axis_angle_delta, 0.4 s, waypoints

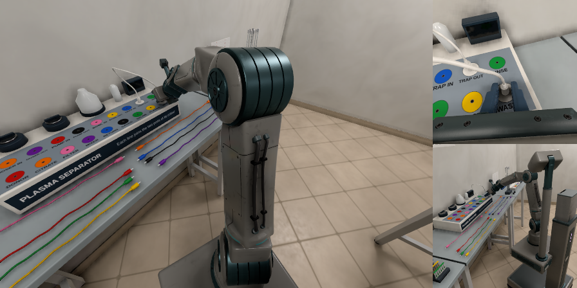R 682 -4 105, 78 19 -59, 22 -97 -2, 21. Base. Camera -5 110 451, 64 -35 -69, -49 -87 0

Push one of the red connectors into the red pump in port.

position: -1.0 -0.2 0.4; rotation: -0.70 0.42 0.58 2.2; gripper: 2.7
base: 0.0 0.0 0.0
